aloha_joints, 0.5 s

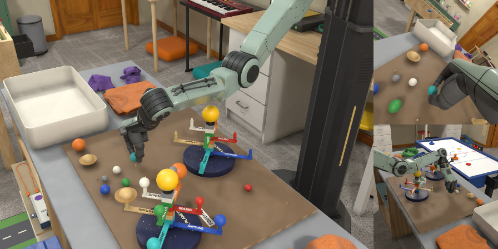R joints -35 48 49 -37 -103 95, 700 276 820, 0 0 -100, 39 -92 0, 12, tips 20 34 149, 20 78 150, 8 52 82, -13 48 74. Torso joints 570. Base. Camera 691 1274 1543, -13 -84 -53, -99 16 0
[-0.603, 0.841, 0.860, -0.650, -1.792, 1.654, 0.11, 0.020, 0.034, 0.149, 0.020, 0.078, 0.150, 0.008, 0.052, 0.082, -0.013, 0.048, 0.074, 0.570, 0.000, 0.000, 0.000]

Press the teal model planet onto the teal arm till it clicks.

[-0.604, 0.840, 0.881, -0.653, -1.806, 1.639, 0.00, 0.021, 0.043, 0.147, 0.021, 0.069, 0.148, 0.008, 0.053, 0.076, -0.013, 0.050, 0.069, 0.570, 0.000, 0.000, 0.000]
